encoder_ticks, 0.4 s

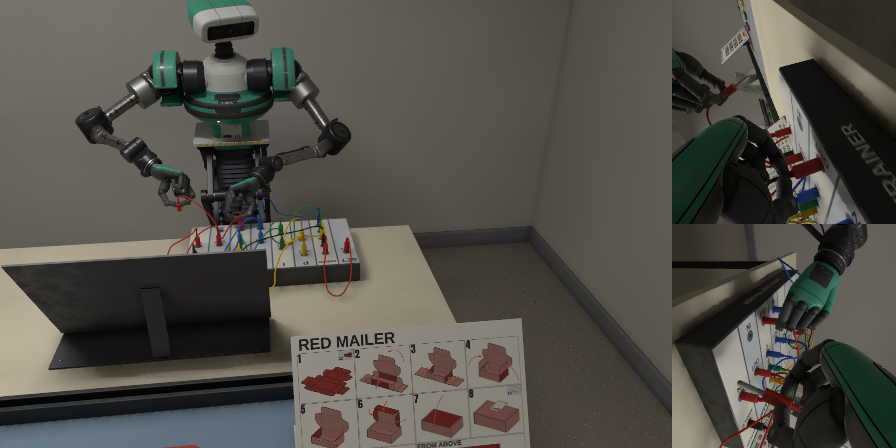R joints 58 53 -56 97 93 -39 -91, 601 -137 152, 74 13 -66, -16 99 2, 2, tips 18 34 107, 19 57 108, 7 45 63, -10 43 56, -22 42 51. L joints 44 35 -55 99 34 -29 -54, 605 31 99, 88 0 -48, 0 100 0, 0, tips 18 -38 106, 20 -53 108, 7 -44 66, -10 -40 59, -21 -39 54. Torso joints 265. Base. Camera 2169 112 924, -87 12 -48, 13 99 0
2707,2649,1406,3151,3110,1603,1014,2,18,34,107,19,57,108,7,45,63,-10,43,56,-22,42,51,2551,2446,1422,3176,2433,1719,1437,0,18,-38,106,20,-53,108,7,-44,66,-10,-40,59,-21,-39,54,265,0,0,2048

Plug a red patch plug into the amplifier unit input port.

2708,2647,1406,3149,3111,1602,1013,0,18,38,105,20,50,105,7,44,63,-10,43,56,-21,41,51,2546,2445,1419,3167,2431,1729,1434,0,20,-51,99,22,-39,99,7,-45,63,-10,-41,56,-21,-40,52,265,0,0,2048
